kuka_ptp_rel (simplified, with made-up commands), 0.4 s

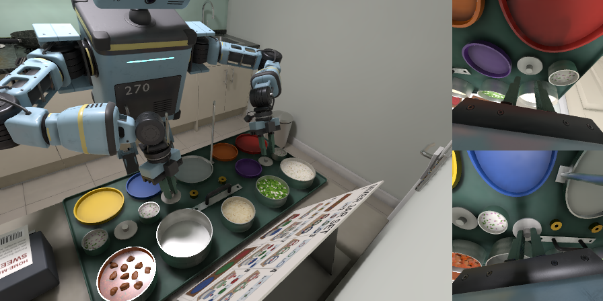R joints 105 36 -93 105 -107 76 -130, 514 -127 63, 22 9 -97, -36 93 1, 14. L joints 100 63 -92 118 56 -62 54, 521 282 61, 49 -8 -87, 17 99 0, 30. Torso joints 451. Base. Camera 953 -313 572, -60 53 -59, 61 79 9

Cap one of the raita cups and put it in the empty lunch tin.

R: PTP_REL {A1 7.82, A2 0.18, A3 5.86, A4 0.52, A5 9.18, A6 8.24, A7 -1.34}
R: GRIP(0.0)
